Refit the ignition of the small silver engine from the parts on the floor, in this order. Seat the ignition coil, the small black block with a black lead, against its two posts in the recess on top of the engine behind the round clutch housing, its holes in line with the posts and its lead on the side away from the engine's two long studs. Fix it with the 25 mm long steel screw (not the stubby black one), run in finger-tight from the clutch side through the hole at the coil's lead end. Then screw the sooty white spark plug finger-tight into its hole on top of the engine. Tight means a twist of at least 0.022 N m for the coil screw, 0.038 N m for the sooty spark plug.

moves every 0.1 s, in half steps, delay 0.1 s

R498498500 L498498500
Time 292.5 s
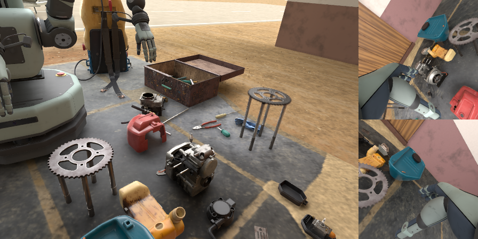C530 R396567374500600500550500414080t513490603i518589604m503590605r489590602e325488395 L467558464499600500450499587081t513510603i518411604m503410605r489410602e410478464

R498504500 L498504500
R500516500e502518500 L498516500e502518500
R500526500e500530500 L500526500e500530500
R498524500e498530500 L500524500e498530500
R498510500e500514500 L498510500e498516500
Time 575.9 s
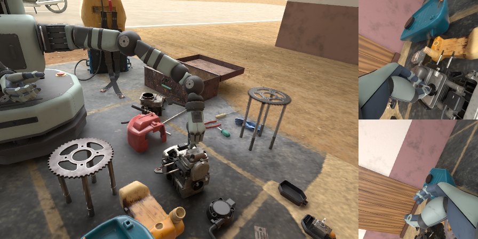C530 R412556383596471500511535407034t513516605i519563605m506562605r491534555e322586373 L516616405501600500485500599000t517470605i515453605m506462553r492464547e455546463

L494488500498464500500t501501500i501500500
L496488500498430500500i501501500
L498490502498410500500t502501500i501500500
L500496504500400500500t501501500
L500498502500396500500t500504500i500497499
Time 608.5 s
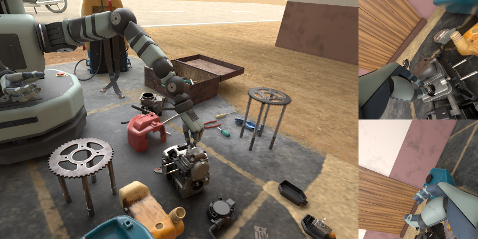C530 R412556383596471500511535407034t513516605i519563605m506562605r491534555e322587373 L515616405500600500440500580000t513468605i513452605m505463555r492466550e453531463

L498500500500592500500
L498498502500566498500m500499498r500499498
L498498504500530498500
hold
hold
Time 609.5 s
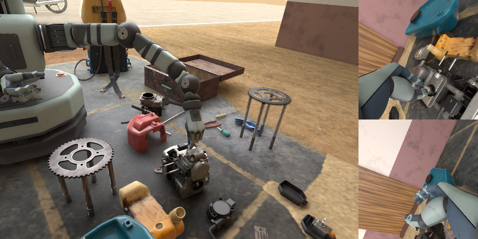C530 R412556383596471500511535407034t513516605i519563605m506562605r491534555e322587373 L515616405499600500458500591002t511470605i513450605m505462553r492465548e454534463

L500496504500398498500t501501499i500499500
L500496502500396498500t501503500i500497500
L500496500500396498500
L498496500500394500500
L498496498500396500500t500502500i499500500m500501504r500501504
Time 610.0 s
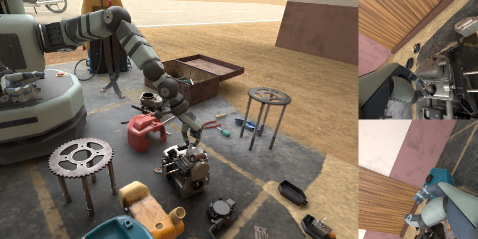C530 R412556383596471500511535407034t513516605i519563605m506562605r491534555e322587373 L516615406500600500401500516006t512472605i513447605m505462553r492465548e446528450

L496498498500408500500r500501505
L496500498498428500500i500501500m500501507r500501505
L498500500498440500500r500500504e465590440
L498498498500448500500m500500504e467602452
L494496494500468500500r500500502
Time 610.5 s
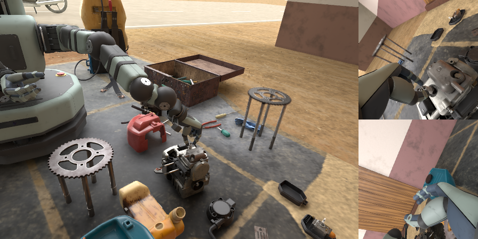C530 R412556383596471500511536407034t513516605i519563605m506562605r491534555e322587373 L516616406500600500414500449006t512474605i513447605m505464560r492467554e437550431

L492496494m500500502
Lr500500501
hold
Lt501498500i500501500
Lt500495500i500504500
L500500502t500495500
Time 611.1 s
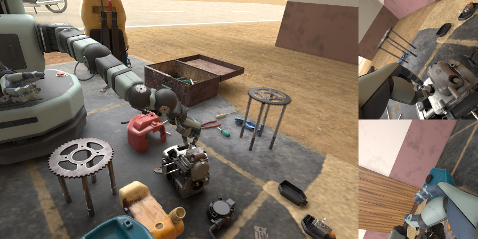C530 R412556383596471500511535407034t513516605i519563605m506562605r491534555e322587373 L515616405500600500416500446004t513472605i513448605m505464562r492467555e436553431

Lt500495500
L498500504500504500500t500495500i500499500
L500500506500522500500t501496499i501505499
L502500506502542500500t501491497i502510497m500500498r500499498e526428534
L500498504502552498500t501486494i502515495m500500497r500500497
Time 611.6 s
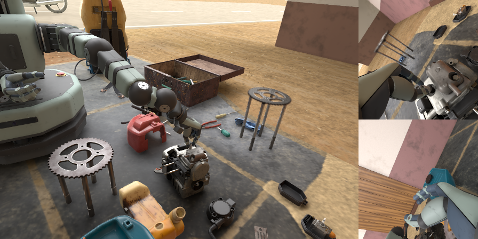C530 R412556383596471500511535407034t513516605i519563605m506562605r491534555e322587373 L515616406500600500408500460000t513470605i514451605m505464562r492466555e439544434

L500498502500558498500t501485494e538432564
L500498500500578500500t500484494i502513495m500500497r500500498
L500498500500596500500m500500497r500500498
L500498502500604500500r500500498
L500498502500606500500m500500497r500500498
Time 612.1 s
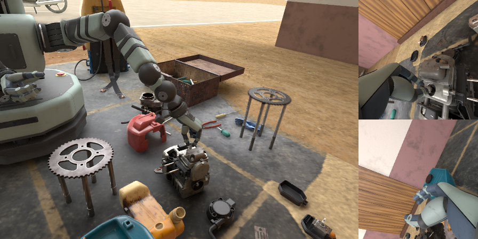C530 R412556383596471500511535407034t513516605i519563605m506562605r491534555e322587373 L515616405500600500407500536000t514468604i513452605m505464557r492466551e449528455

L500500502500606500500
L498500502500604500500m500500497r500500498
L498498500500596500500
L498498500500592500500
L496498502500562498500t501486495i503514495m500499499r500499498
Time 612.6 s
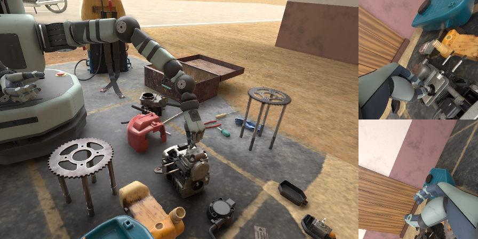C530 R412556383596471500511535407034t513516605i519563605m506562605r491534555e322587373 L515616405500600500474500596000t513468604i513452605m505463554r492466549e455540464

L496498502500526498500
hold
Li501516494m500499499r500499499
Lt502488496i501514494
Lt501495498i501507498
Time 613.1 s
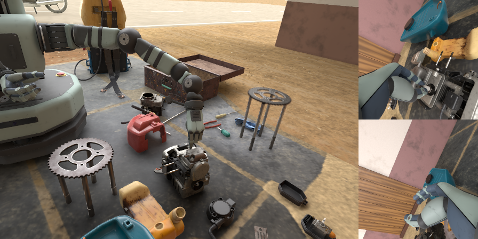C530 R412556383596471500511535407034t513516605i519563605m506562605r491534555e322587373 L515616405501600500486500599000t512468604i513451606m505462553r492465547e455544464

L498496500500496502500t501500500i502500500m500501501r500501501
L498496500500470502500i501499500
L498496500500434500500t501500500
L500494502500412500500t500501500i500499500e484424495
L500496502500400500500t501501500i500498500
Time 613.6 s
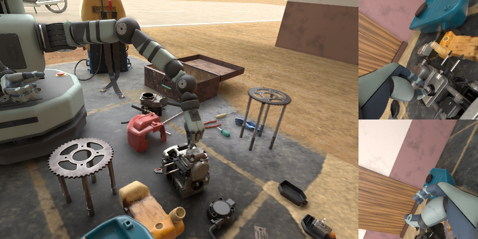C530 R412556383596471500511535407034t513516605i519563605m506562605r491534555e322587373 L515616405500600500446500584002t512470605i515449606m506463554r492466548e453532464

L500496502500396498500t501503500i500496500
L500496500500396498500t500503500i500497500
L498496500500396500500t500503500i499499500m500500503r500500502
L498496500500396500500i498501500m500500505r500501505
L498496498500404498500m500501506
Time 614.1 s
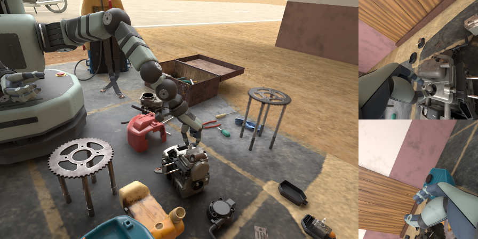C530 R412556383596471500511535407034t513516605i519563605m506562605r491534555e322587373 L515615406500600500401500512006t512473605i515446606m506463555r492466549e448528452

L496500498500422498500m500500505r500500505
L496500500498438500500m500500502e462586430
L498498500498444500500m500500502e463596444
L496496496498460500500r500500501
L492498492500484500500t501500500m500500502
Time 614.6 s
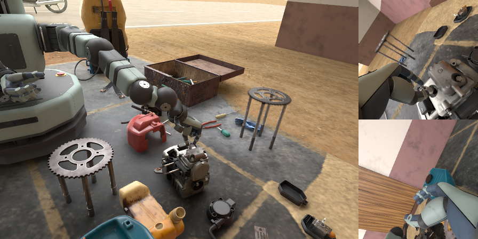C530 R412556383596471500511536407034t513516605i519563605m506562605r491534555e322587373 L515616406500600500415500447006t512474605i513447606m506464561r492466555e437552431

Lr500500501
hold
hold
Lt500496500i500506500
L500500502t500494500i501507500
Li501508500
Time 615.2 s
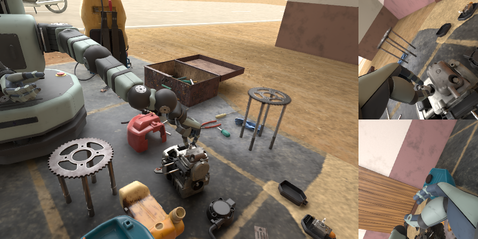C530 R412556383596471500511535407034t513516605i519563605m506562605r491534555e322587373 L515616405500600500416500446002t513471605i513450607m506463562r492466555e436554431

L500500504500502500500t500494500i500502499
Re498502500 L500500506500522500500t500497499i501507498e511450511
L500502506502542500500t501491497i502512496m500500498r500500499
L498498502502552500500t501485494i503515495m500500497r500500497
L498498500500560500500t500483493i502516494e538430564
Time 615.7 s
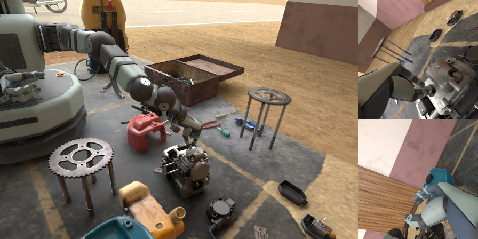C530 R412556383596471500511535407034t513516605i519563605m506562605r491534555e322587373 L516616406500600500405500470000t514470605i515453606m506463561r492466554e441539437

L500498500500578500500m500500497
L500498502500596498500m500500497r500500498
L500498504500604500500t501485494r500500498
L500500502502604500500m500500497r500500498
L498500502502606500500
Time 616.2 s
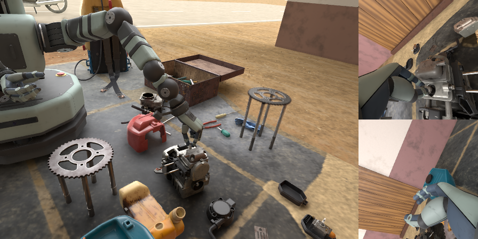C530 R412556383596471500511535407034t513516605i519563605m506562605r491534555e322587373 L515616405500600500415500553000t513469604i513453606m506463557r492466551e450528458

L498500502500604500500i503516493m500500497r500500498
L498500502500598500500
L496500502500592500500
L498498504500562500500m500499498r500499498
L498498504500524500500
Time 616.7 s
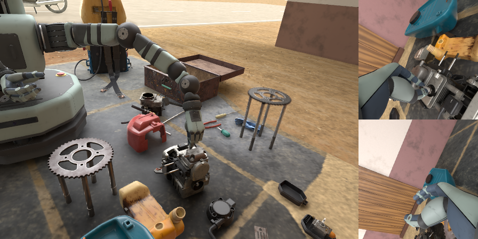C530 R412556383596471500511536407034t513516605i519563605m506562605r491534555e322587373 L515616405501600499483501598000t512469604i513453606m506463554r492466549e455543464

hold
hold
L498496502t502487496i502515495r500499499
L498496502502494500500t501494498i501507498
L500496500502462502500t500501500i500501500r500500501
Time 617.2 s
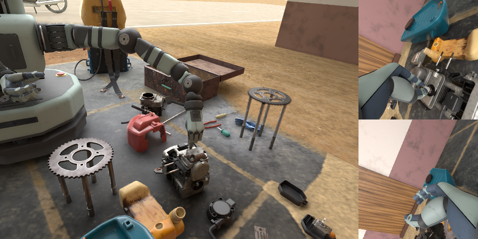C530 R412556383596471500511535407034t513516605i519563605m506562605r491534555e322587373 L515616405501600500484500599000t512468604i513451606m506462552r492464547e455543464

L500496500500428502500i500500499r500501501
L500496504500408500500t500501500
L500496506500400498500i500499500
L500496504500396498500t501502500i500498500
L500496502500396500500t501504500i500497500
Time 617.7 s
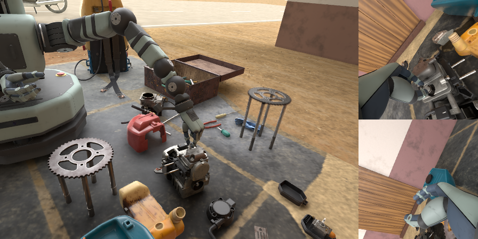C530 R412556383596471500511535407034t513516605i519563605m506562605r491534555e322587373 L515616406500600499416500554003t511471604i513449606m506462552r492465548e450527458

L500496500500396500500t500502500i499497499
L500496500500396498500t500501500m500500502r500500501
L498498498500406500500i500499500r500501504
L496500498500424500500t501501500m500500504r500501505
L496500500498436500500i500501500m500501507r500501505e464590436
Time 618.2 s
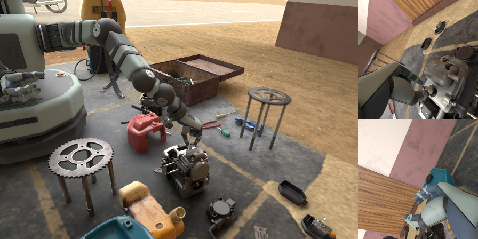C530 R412556383596471500511536407034t513516605i519563605m506562605r491534555e322587373 L516616406500600500405500469007t512473604i513446606m506462555r492466551e441539437

L496498498498444500500e465598450
L494496494500468500500r500500502
hold
Lm499500501
L500498502500500500500m499500502r500500501
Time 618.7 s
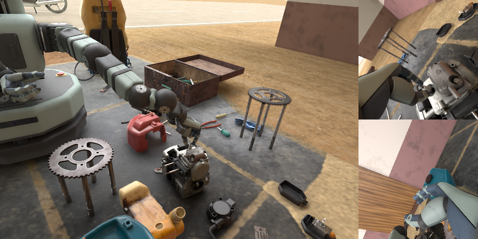C530 R412556383596471500511535407034t513516605i519563605m506562605r491534555e322587373 L515616405500600500416500446007t513474604i513447606m506463561r492466555e436552431

hold
L498496502m500500501
L498496502
hold
hold
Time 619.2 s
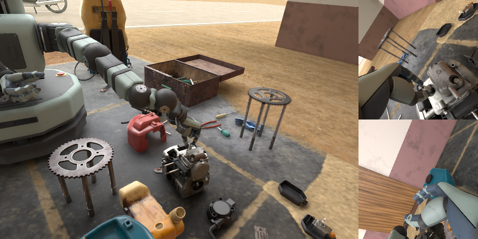C530 R412556383596471500511535407034t513516605i519563605m506562605r491534555e322587373 L515616405500600500416500446007t513474604i513447606m505464562r492466555e436552431

hold
L498500502t500497500i501505500
Lt500496500i501506500
Lt500496500i501506500
L500498502500504500500t500496500i500501499
L502500504500524500500t500496500i500501499
L500500504500544500500t500498499i500505498
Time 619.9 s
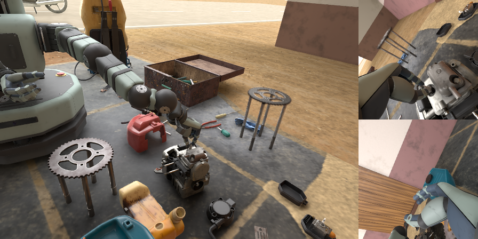C530 R412556383596471500511535407034t513516605i519563605m506562605r491534555e322587373 L516616406500600500414500449001t513471605i513451606m505464562r492466555e437548432

L498498502502554500500t500492497i501510497m500500499r500500499e535424554
L500498502502566498500t501487495i503515495m500500497r500500497
L500498502502584498500t501486495i503516494
L500498502500598500500t500486495m500500497
L500498500500604502500m500500497r500500498
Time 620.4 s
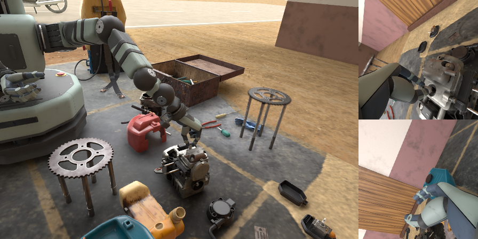C530 R412556383596471500511535407034t513516605i519563605m506562605r491534555e322587373 L516616406501600501401501510000t514470604i515453606m505463560r492466553e447529451

L498500502500606500500r500500498
L498500502500606500500t502487496m500500497r500500498
L498500502502602500500
L498498502502596500500t504488496m500500498r500500498
L496498502500588500500m500500498
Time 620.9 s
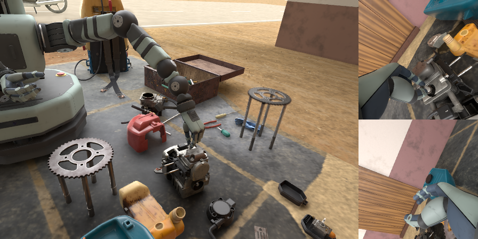C530 R412556383596471500511535407034t513516605i519563605m506562605r491534555e322587373 L516616405501600500452500588000t511469604i515453606m505463556r492466550e454535463

L496498504500556500500
L498498504502520500500t505487495m500499498r500499498
hold
L498500504500500502500
hold
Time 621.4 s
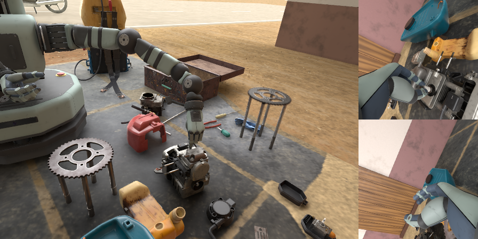C530 R412556383596471500511535407034t513516605i519563605m506562605r491534555e322587373 L516616405501600500485500599000t512469604i515453606m505462553r492465548e455545464

Lt505488496r499499500
L496498502502498500500t504491497i501513495
Lt502496499i500505498r500499500
L496496502502494500500t500501500i500499500r501501500
L498496500502464502500
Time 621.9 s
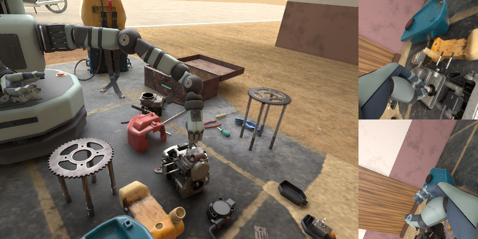C530 R412556383596471500511535407034t513516605i519563605m506562605r491534555e322587373 L515616405501600499485501599000t512469604i515452606m505462553r491464547e455544464

L500496500500428502500t500501500
L500496504500406500500t501501500i500499500
L500496506500396498500t501502500i500498500e479442477
L502496506502394498500t501503500i500497500
L500496504502396500500t500502500
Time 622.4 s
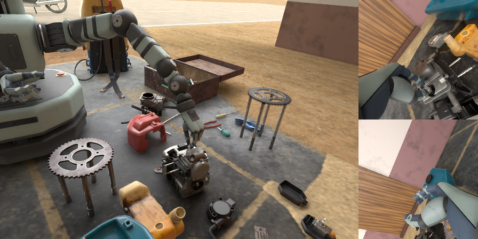C530 R412556383596471500511535407034t513516605i519563605m506562605r491534555e322587373 L515616405500600499422500562004t512472604i515449606m505462553r492466547e450527459

L498496500500394500500
L500496500500394498500i499499500m500501504r500500504
L498496500500406498500t501500500i498499499m500501506r500500506
L496498502500426498500i498500499m500501506
L498498502500438500500t501501500m500500503r499500504e462590434
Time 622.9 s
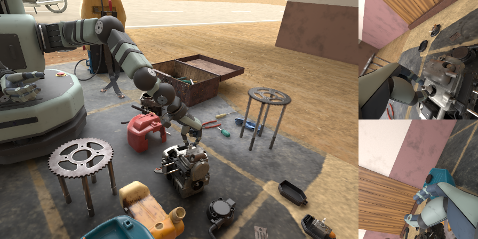C530 R412556383596471500511536407034t513516605i519563605m506562605r491534555e322587373 L516616406500600500403500476005t512473604i514447605m505464557r492466552e441539438

L498498498500444500500i499500500m500500502e463604446
L494494492500466498500m500500502r500500502
hold
Lm500500502
hold
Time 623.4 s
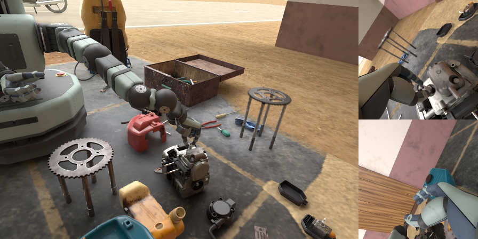C530 R412556383596471500511535407034t513516605i519563605m506562605r491534555e322587373 L515616405500600500416500446006t513474604i513447605m505464561r492466555e436553431

Li500501500
L498500502t500496500i500505500
L498502502
Li501505500
L500498502500502500500t500496501i500500499m500500501
L502500504500520500500t500497500
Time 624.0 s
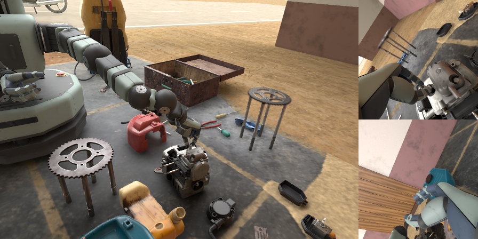C530 R412556383596471500511535407034t513516605i519563605m506562605r491534555e322587373 L515616405500600500416500446001t513471604i513450606m505464562r492466555e436553431

L500500504500540500500t500499499i500504499
L498496504500550500500t500493497i501509498m500500498r500500499e537422550
L500498502502556500500t501488495i502514496m500500497r500500497
L502496500502572498500t501491497i502510497
L500496500500592500500t500495498i501505498m500500497
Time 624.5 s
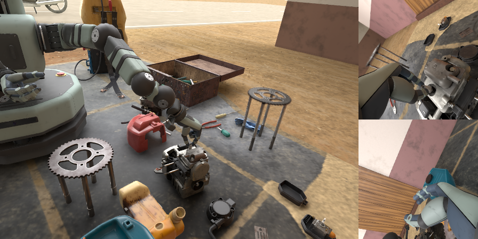C530 R412556383596471500511535407034t513516605i519563605m506562605r491534555e322587373 L516616406500600501401500486000t513470604i514453605m505464560r492466553e445533444

L498498500500602500500t500494498i501505498m500500497r500500498
L498498500500604500500i501506498r500500498
L498498500500604500500t500493498i501509497m500500497r500500498
L498498500500604500500t501492498i502511497r500500498
L496498500500598500500t501491497i502512495m500500497r500500498
